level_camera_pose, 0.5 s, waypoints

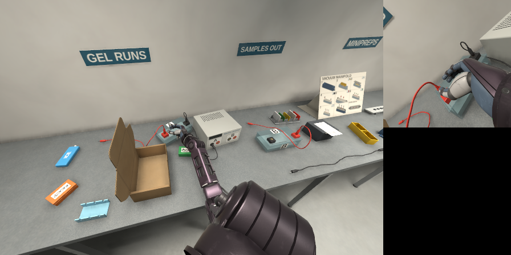R -119 493 561, -95 17 28, 29 6 95, 20, tips 13 25 104, 20 57 105, 5 58 104, -8 33 55, -18 33 49. Base. Head -50 40. Camera 612, 0 65 76, 100 0 0
R470623390405517528529506595020t500500500i500500500m500500500r500500500l500500500 B500500500 E500500

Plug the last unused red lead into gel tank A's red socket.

R463625393406517528529506595022t499497501i500501500m500499500r500500501l500500501
